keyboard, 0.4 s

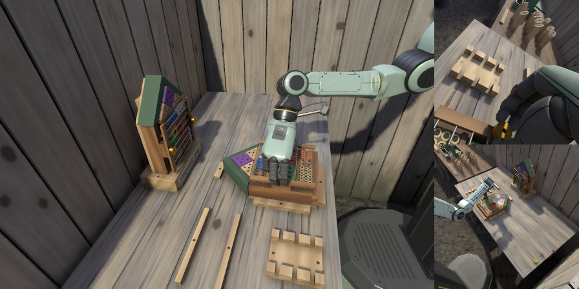R 139 526 530, 1 100 0, -47 0 -88, 20, tips 19 36 148, 31 76 149, 8 74 149, -13 49 74. Base. Camera 637, -6 59 80, 99 10 0

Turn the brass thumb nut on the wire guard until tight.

> s1 e29 x16 thumb 1 5 -2 index -1 -3 -2 middle 0 -2 -2 ring 0 1 -4
